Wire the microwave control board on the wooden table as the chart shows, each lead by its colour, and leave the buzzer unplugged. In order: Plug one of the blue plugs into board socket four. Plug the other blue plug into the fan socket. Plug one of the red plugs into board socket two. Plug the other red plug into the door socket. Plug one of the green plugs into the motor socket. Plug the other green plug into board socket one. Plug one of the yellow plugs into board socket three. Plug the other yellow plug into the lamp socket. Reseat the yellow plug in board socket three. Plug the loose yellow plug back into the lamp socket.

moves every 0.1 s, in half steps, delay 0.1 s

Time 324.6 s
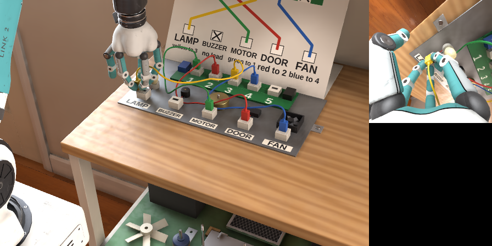C539 R466681515500600499588499452055t500427647i514495651m510513647r490513647l486495651e438560437

R496496500
R496498500
R497498499
hold
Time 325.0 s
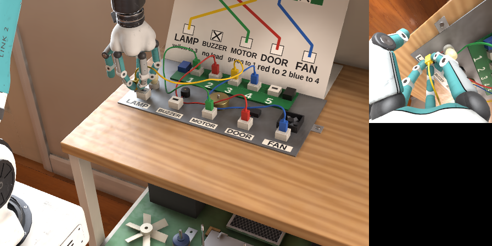C539 R465681516500600499588499452055t500427647i514495651m510513647r490513647l486495651e438560437

hold
Rt500515500
Rt500526501
Rt500517504
Rt500513504l504500499
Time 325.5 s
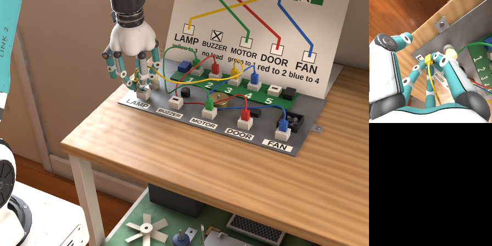C539 R465681516500600499588499452047t500439647i514495651m510513647r490513647l486495651e438560437

Rt500513503
Rt500518500
Rt500520498i496500499
Rt500520497
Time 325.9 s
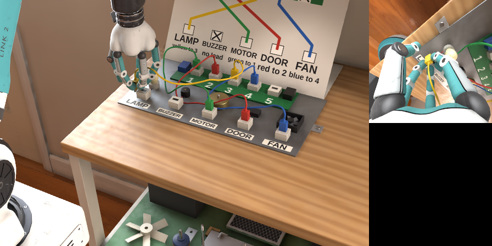C539 R465681516500600499588499452034t500458651i514495651m510513647r490513647l485494651e438560437

hold
hold
hold
hold
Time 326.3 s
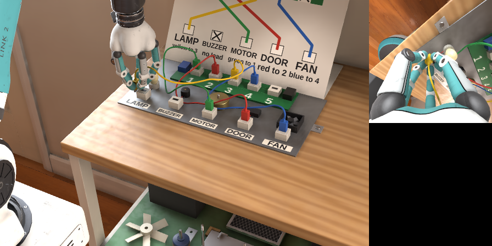C539 R465681516500600499588499452021t500477648i514494651m510513647r490513647l485494651e438560437

Rt500514498i501501499m494493498r506492497l500501499
Rm494493497
Rt500515496m494492497r506492496
Rt500518492m493491495r507491494l500500499
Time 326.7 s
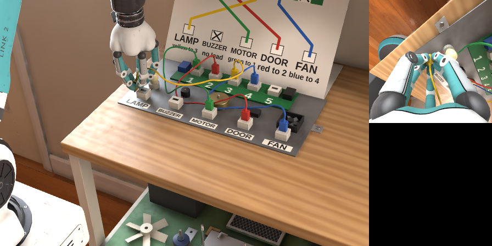C539 R465681516500600499588499452010t500485648i515495651m507510646r493509646l485495651e438560437

Rt500520489i500501499r507490493l500501499
Rt500519490
hold
hold
